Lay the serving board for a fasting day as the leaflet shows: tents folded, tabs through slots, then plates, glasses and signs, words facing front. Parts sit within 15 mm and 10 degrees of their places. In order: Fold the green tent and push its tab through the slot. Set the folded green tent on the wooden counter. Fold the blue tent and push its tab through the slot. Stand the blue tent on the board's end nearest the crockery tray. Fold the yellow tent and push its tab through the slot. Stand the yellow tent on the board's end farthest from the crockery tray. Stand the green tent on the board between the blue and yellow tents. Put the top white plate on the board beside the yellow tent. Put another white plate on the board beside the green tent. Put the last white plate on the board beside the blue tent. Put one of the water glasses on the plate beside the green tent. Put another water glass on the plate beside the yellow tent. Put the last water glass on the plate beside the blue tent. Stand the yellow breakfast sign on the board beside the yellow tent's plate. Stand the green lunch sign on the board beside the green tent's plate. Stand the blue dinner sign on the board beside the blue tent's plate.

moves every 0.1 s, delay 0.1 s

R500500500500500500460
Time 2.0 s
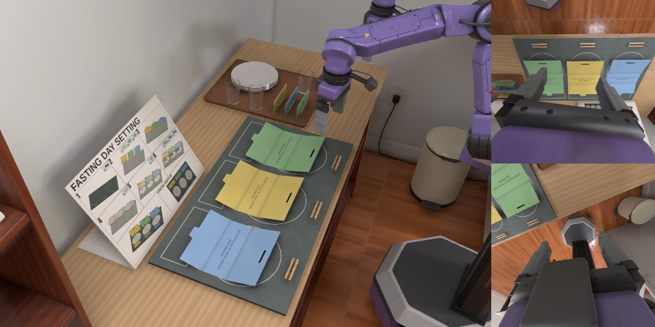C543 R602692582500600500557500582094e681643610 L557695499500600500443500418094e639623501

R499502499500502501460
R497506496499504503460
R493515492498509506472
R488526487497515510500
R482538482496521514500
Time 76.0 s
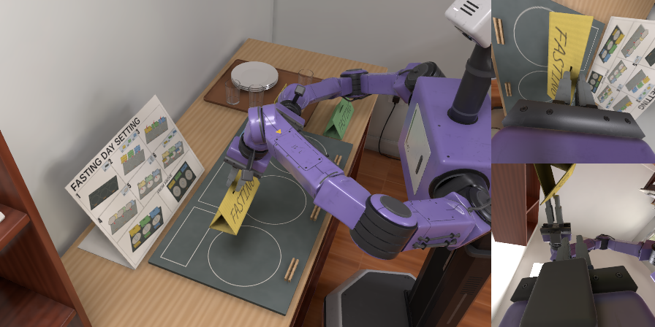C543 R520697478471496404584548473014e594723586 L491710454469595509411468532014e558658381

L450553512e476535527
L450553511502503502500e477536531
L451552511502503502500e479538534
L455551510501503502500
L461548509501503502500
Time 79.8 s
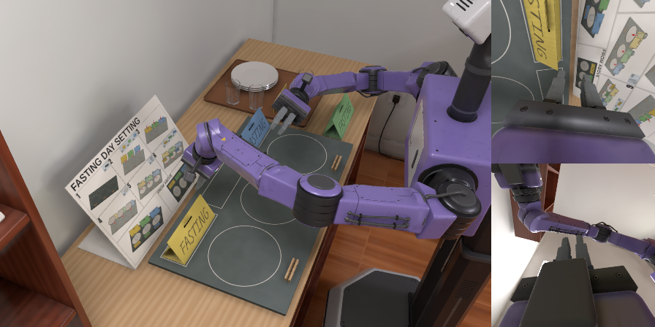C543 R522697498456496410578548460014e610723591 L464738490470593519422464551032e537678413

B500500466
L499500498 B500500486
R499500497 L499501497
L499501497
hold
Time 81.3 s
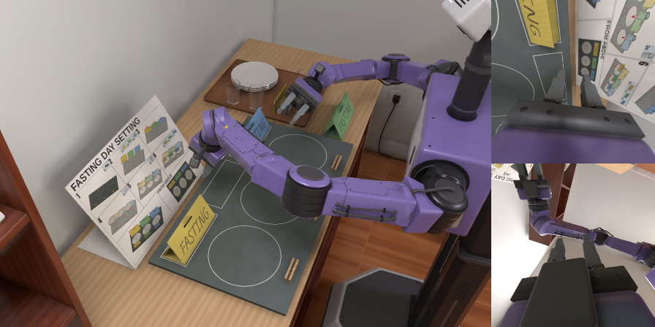C543 R529700512447504416575547454036e630717599 L468738497473594519424467556032e531676418

R542533557520508487500e568441520 L526497432495492493500
R544534560521508486500 L527497430495492493500
R545535561521509486500 L528497429495491493500
R545535562522509486500 L528497429494491493500
R545535562522509486500 L528497428494491492500e524498450
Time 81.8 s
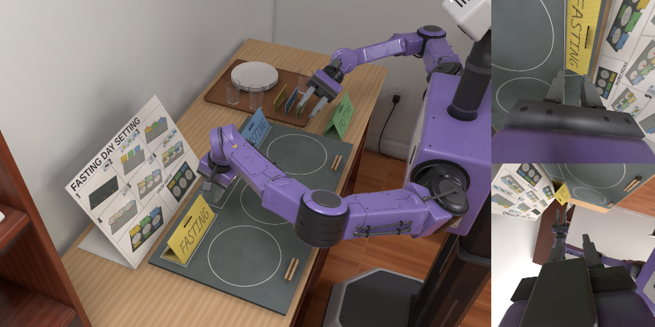C543 R547714536440538429578546458036e655696606 L478736469479597510416477548032e536672397

R546534562522508486500 L528497429494491492500e526503451
R546534563522508486500 L527497429494491492500e528507453
R546533563522509486500 L527497429494491492500
R547534563522509486500e539464475 L527497429494492493500
R547533564522509486500e533464474 L528497429494492493500
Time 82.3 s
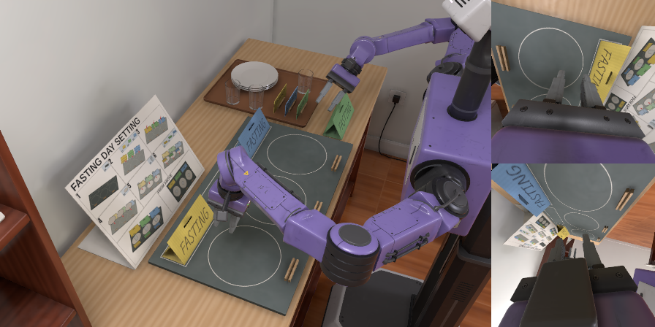C543 R565728560443566452582543461036e677680599 L488735440487599501409488539032e546673377

R548533564522509486500e527465474 L528497429494492493500
R547532563521509486500e521467476 L527497430494491492500
R544529559520508487500e515471479 L525497436494492493500
R540526553518507488500e509475483 L522497443495493494500
R531520541514505490500e505481488 L517498457496495495500
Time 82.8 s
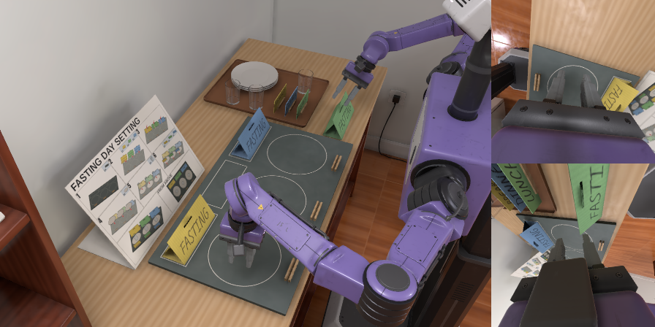C543 R584740584452585479584538462036e689667589 L498734413496600493404498529032e560679361

R522514529510504493500 L512499470497496496500
R512508517506502496500 L507500483
R506504510504501498500
hold
L500499499
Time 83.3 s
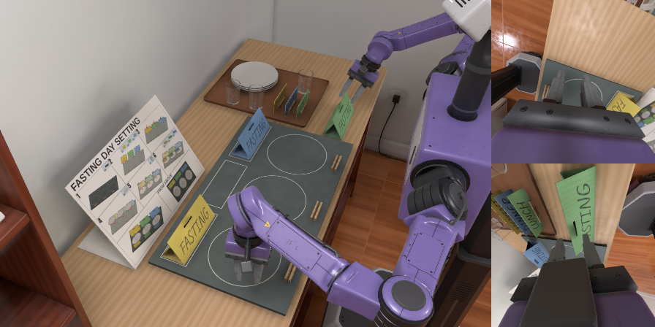C543 R591745594458590491586536463036e690662586 L502733403500599490403503525032e567684356

hold
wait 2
R499502500
R498505500
R496511499
R493516499
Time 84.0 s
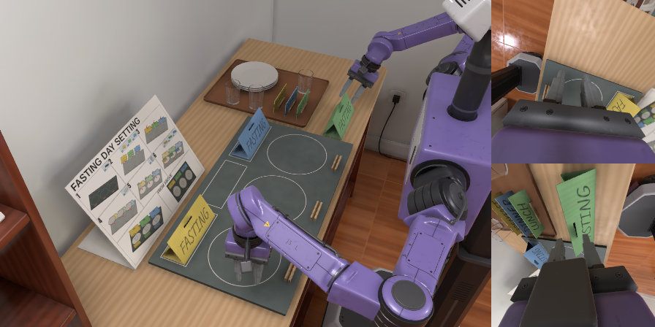C543 R591745594458591492586536463036e690662586 L502733403501599489403503525032e567684356

R491520499
R491520499
R493517499
R495512500
hold
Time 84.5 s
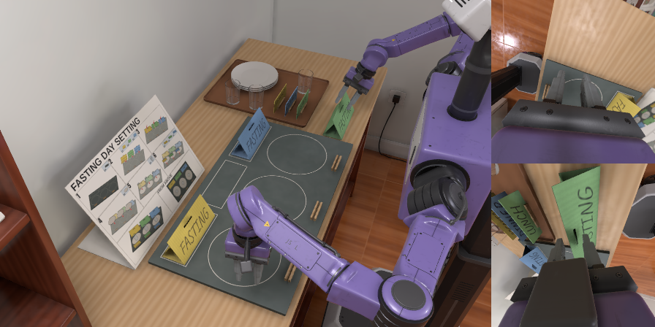C543 R588752594459591491586536463036e686665591 L502733403501599489403503525032e567684356

R499503500
hold
hold
hold
R500500500500500500476
hold
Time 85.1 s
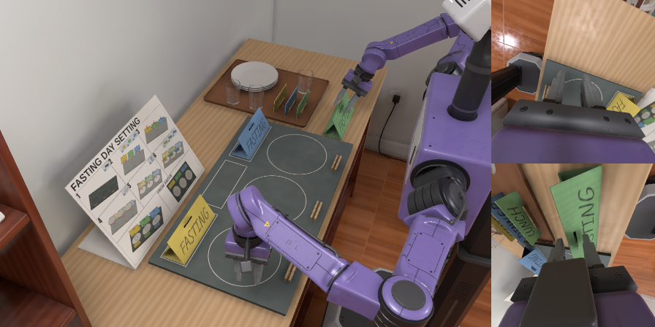C543 R587754594458591492586536463036e685666592 L502733403501599489403503525032e567684356

hold
R500500500500500500497
hold
R500496500
R500492500e500494497
R500484500
R500478500
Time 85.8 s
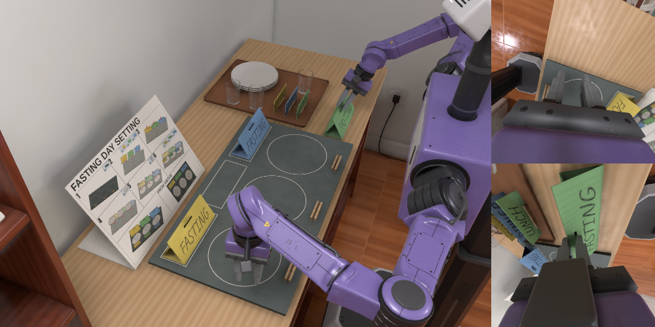C543 R587753594458590492586536463014e685666592 L502733403501599489403503525032e567684356

R500477500
R500482500
R500489500
hold
hold
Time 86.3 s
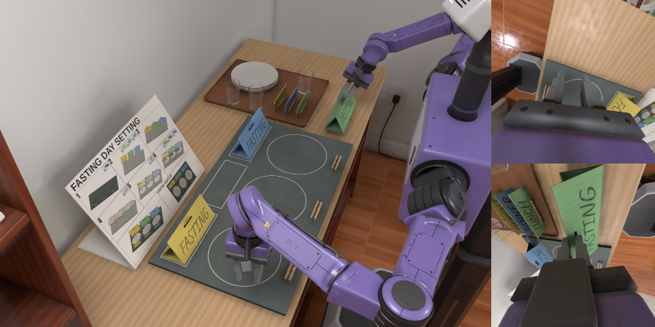C543 R587746594458591492586536463014e687664589 L502733403501599489403503525032e567684356

hold
R498494498
R496487496
R491474492
R486461489
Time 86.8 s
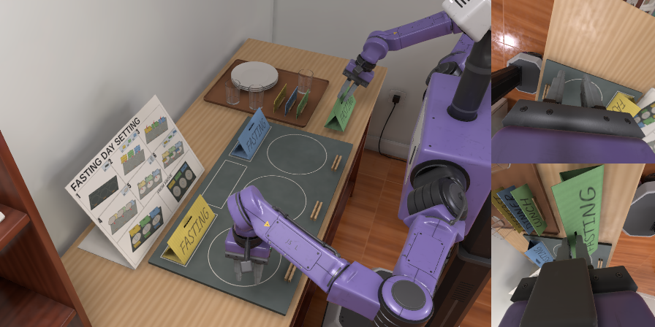C543 R586743593458591491586536463014e687664589 L502733403501599489403503525032e567684356

R480448485e497515508
R477440482e492527515
R475434481e483538523
R474433480e470543529
R470438477e452545534 L500500500
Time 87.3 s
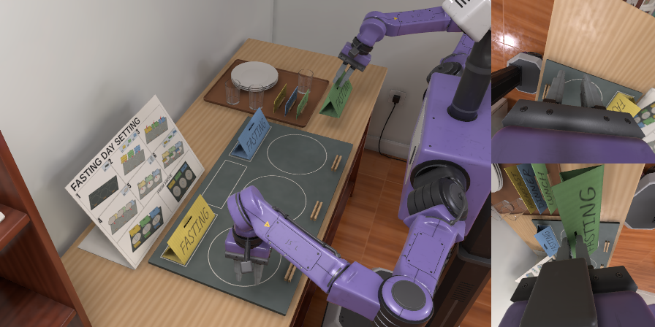C543 R578722587458591492586536463014e686670592 L502733403501599489403503525032e567684356

R465446473e435543534
R458459467e421538530
R451471462e413526523 Le500499501
R445482456e410515514 Le500500500
R442489453
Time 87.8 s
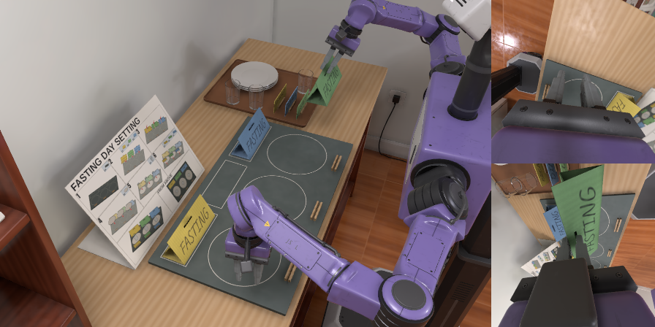C543 R563704576459591491586535463014e662686605 L502733403501599489403503525032e567684356

R441493451
R440495451
R440497451
R440499452
R440501452
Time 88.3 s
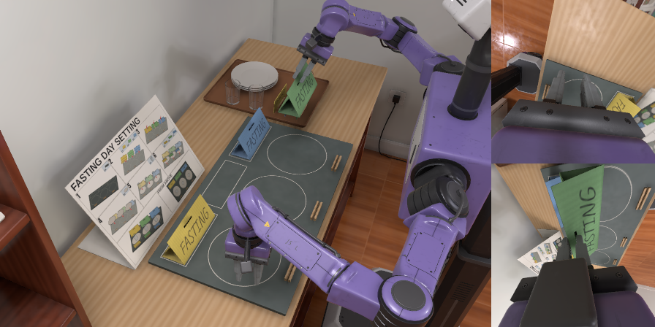C543 R539701557459591491586535463014e628687605 L502733403501599489403503525032e567684356

R440502452
R440504452e439496461
R440505452e442497456
R441508453500500501500e447499453
R442511454
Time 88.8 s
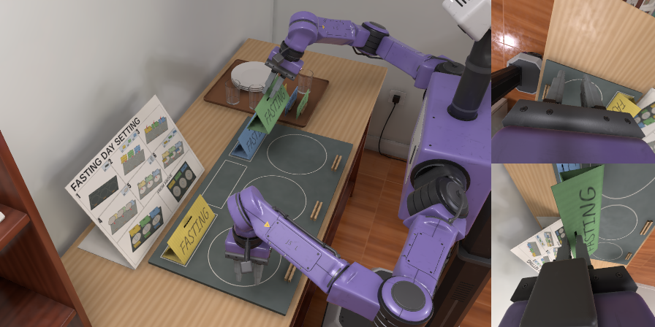C543 R515702538459591491586535463014e601685591 L502733403501599489403503525032e567685356

R447520458
R452530462
R460545469
R466556474
R470564477
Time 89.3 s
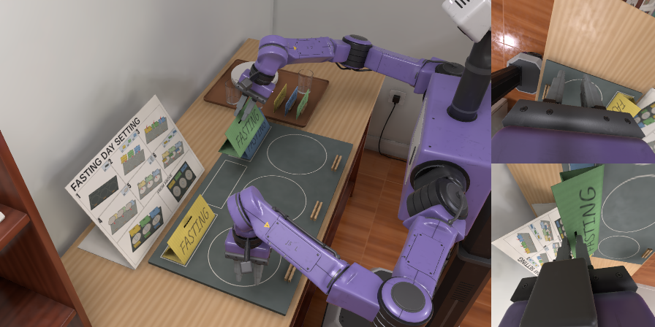C543 R495712523460591492586535463014e585686573 L502733403501599489403503525032e567685356

R472568479e488535472
R475568481e490535472
R478566483e492534472
R483559487
R488550491
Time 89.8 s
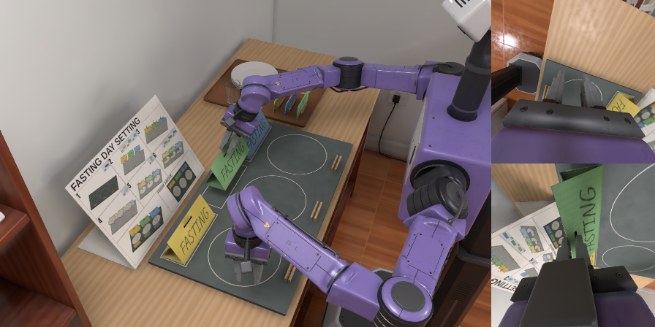C543 R485737515459591492586535463014e580698562 L502733403501599489403503525032e567685356

R493538496
R497528498
R499517500
R500510500
hold
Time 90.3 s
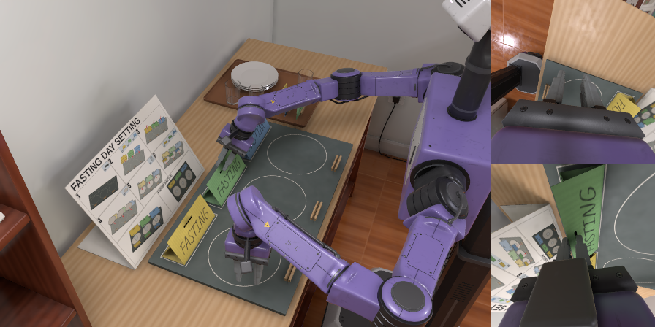C543 R482750513459591492586535463014e579705557 L502733403501599489403503525032e567685356

R500502500500500500518
hold
hold
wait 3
R502497501
R504492502
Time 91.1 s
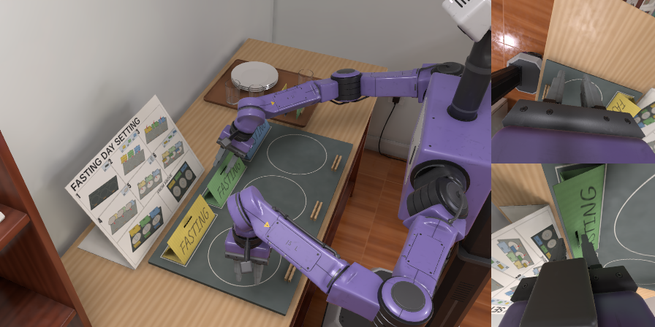C543 R482751513459591492586535463032e579705557 L502733403501599489403503525032e567685356

R508483504
R511474508500500501500
R515464516501500502500
R517457525502499503482
R518452535502499503500e515483537
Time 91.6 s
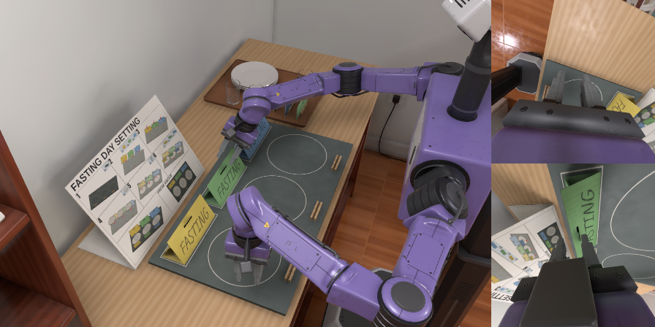C543 R486742516457590492585537463032e581703562 L502733403501599489403503525032e567685356

R519450543503499504500e519482540
R519452549503498505500e523485541
R520456553503498506500
R521465558504498506500
R522473562504498506500
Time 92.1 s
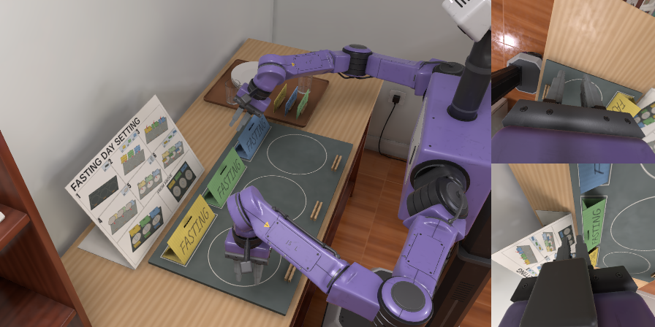C543 R494724533451587494583544466014e588696578 L502733403501599489403503525032e567685356

R523483566504498507500
R524489569504497507500
R525493570505497508500e550508537
R525494570505497507500
R525495570505497508500
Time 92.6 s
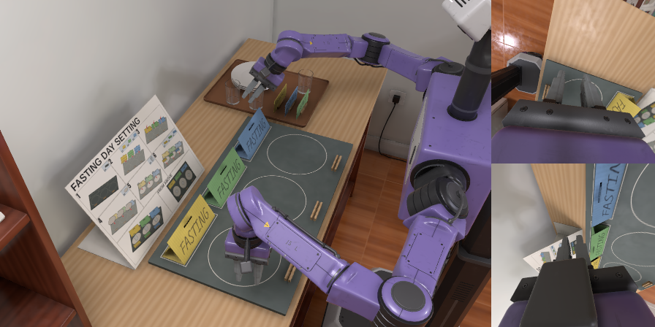C543 R503717559443582498579554472014e605695594 L502733403501599489403503525032e567685356

R525495570505497508500
R525496570504498508500
R525497570504498507500
R525499570504498507500e549502513
R525500570505497508500
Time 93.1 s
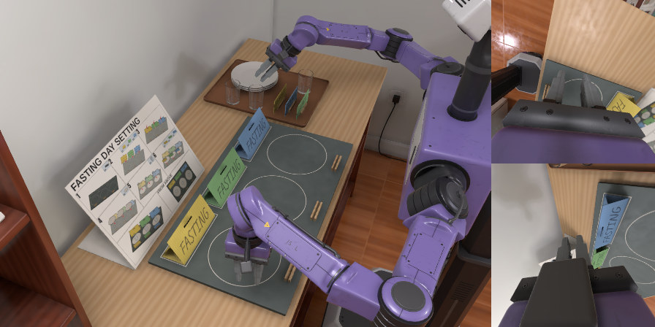C543 R514716587434575500574564479014e627697604 L502733403501599489403503525032e567685356

R525502570505497508500
R525502570505497508500
R525502570505498508500
R525503570504498508500
R525506568504498508500
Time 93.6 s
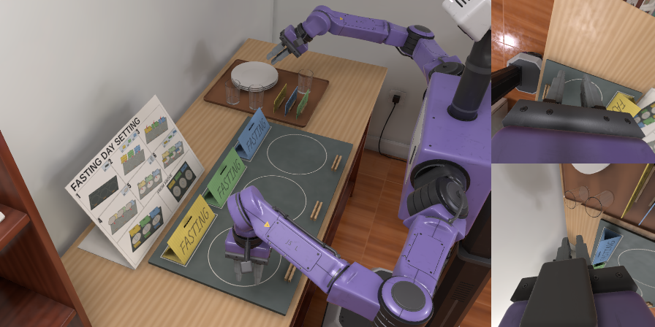C543 R524716614426568502567573486014e645696607 L502733403501599489403503525032e567685356

R524510565504498508500
R522520559504498507500
R520531553504498506500
R517544547503498506500
R515553542503499505500
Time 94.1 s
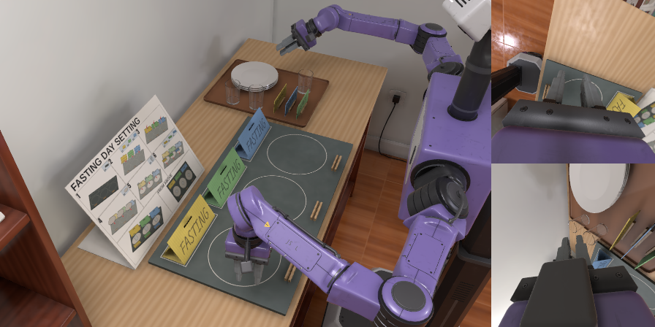C543 R533723638420560503560580492014e655694606 L502733403501599489403503525032e567685356

R514560538503499505500
R513561536503499504500
R513557533502499504500
R512550530502499503500
R509538522502500503500
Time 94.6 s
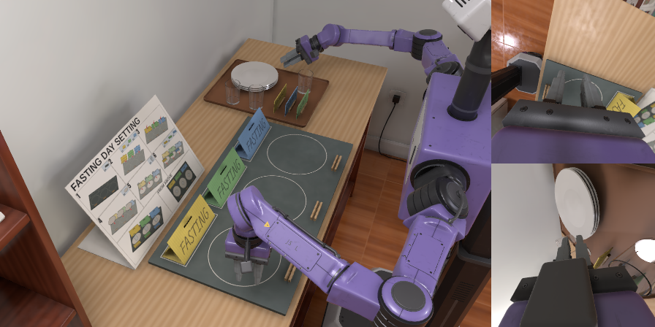C543 R538746653416555503555584496014e654699606 L502733403501599489403503525032e567685356

R506526515
R503514508
R501507504
hold
hold
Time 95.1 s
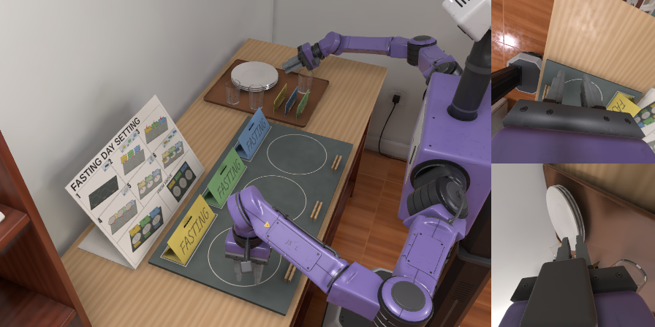C543 R541755658415553504553585498014e651704605 L502733403501599489403503525032e567685356

hold
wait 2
R499502500
R497505501
R493511501
R489515502
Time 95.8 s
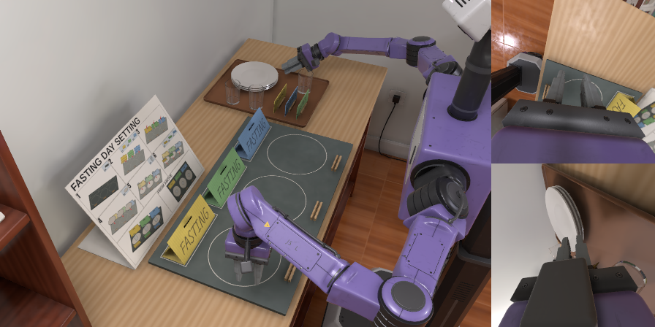C543 R540756658415553504553585497014e650705605 L502733403501599489403503525032e567685356

R487516502
R487514502
R488509501
R490505500
R492501500500500500500
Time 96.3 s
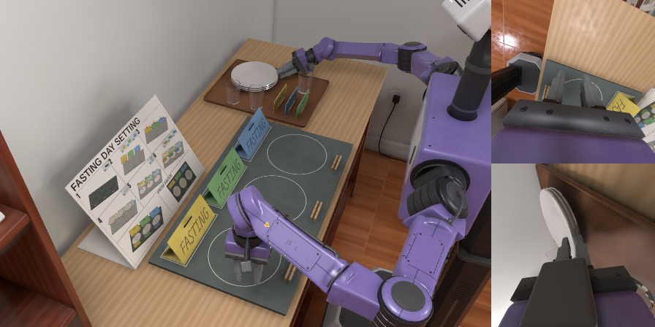C543 R535761659415553504553585497014e644709604 L502733403501599489403503525032e567685356

hold
R497499501
R499498500
R499498500
hold
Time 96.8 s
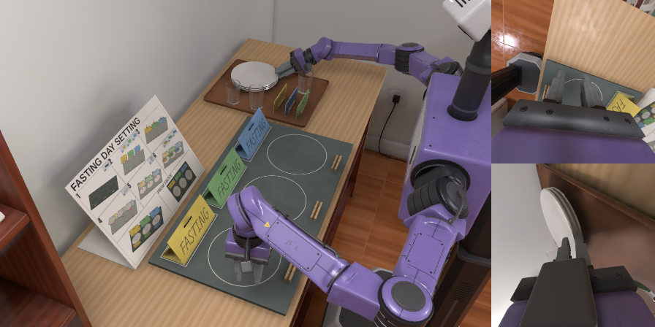C543 R534761659415553504553585497014e641710604 L502733403501599489403503525032e567685356

hold
hold
R500499500500500500486
hold
hold
hold
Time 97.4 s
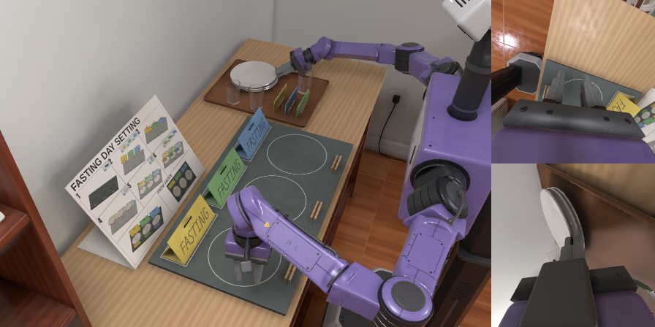C543 R534761659415553504553585497004e641710604 L502733403501599489403503525032e567685356

R501500500
R504500500
R508500499
R513500499
R515500499
R513500500
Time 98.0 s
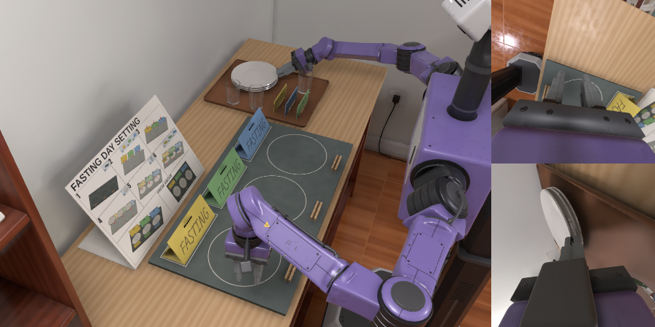C543 R535761659415553504553585497004e643709604 L502733403501599489403503525032e567685356

R509500500
R505500500
R503500500500500500518
hold
hold
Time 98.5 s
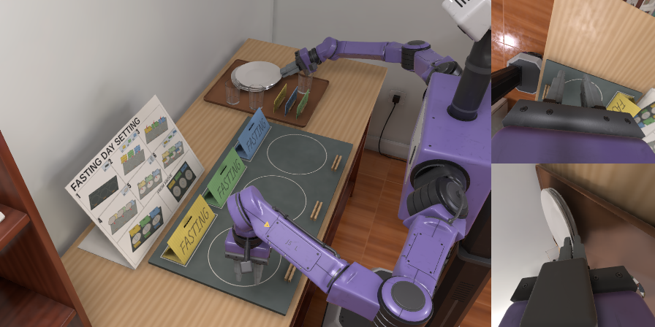C543 R539761659415553504553585497021e647708604 L502733403501599489403503525032e567685356

hold
R499500500
R497500500
R494501500
R491502500
R490502500
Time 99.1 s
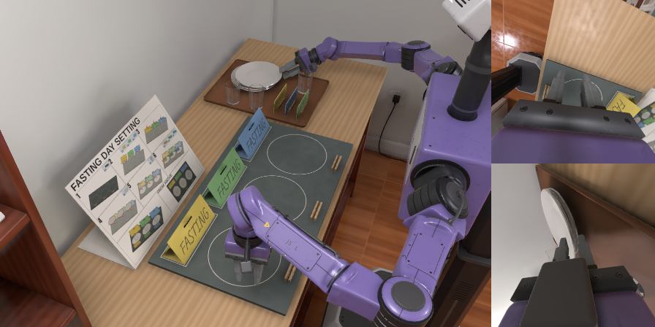C543 R538761659415553504553585497022e646708604 L502733403501599489403503525032e567685356

R491501500
R494500500
R497498500
R499495500
R500490500
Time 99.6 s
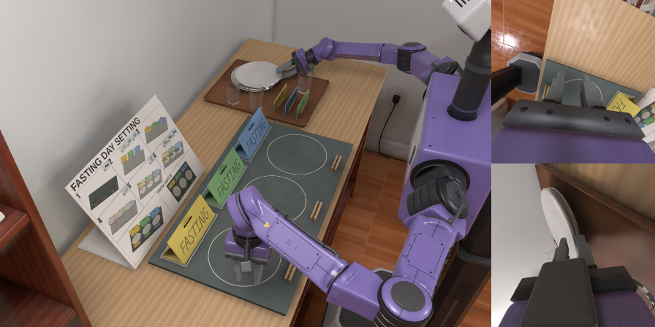C543 R535761659415553504553585497022e643709604 L502733403501599489403503525032e567685356

R501486500500500500478
R501484500
R502482500
R503481500
R504479500
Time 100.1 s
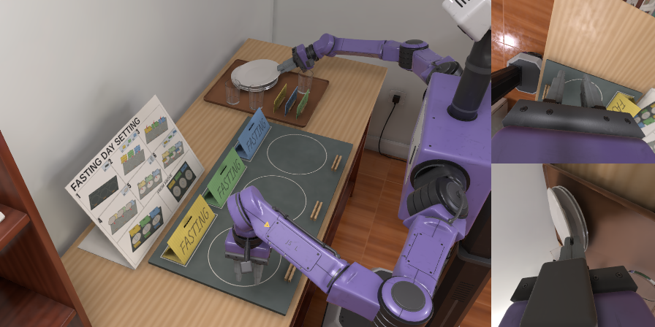C543 R535757659415552504552585497005e645707605 L502733403501599489403503525032e567685356

R504475500
R504471499
R504466500
R504469499
R503475500
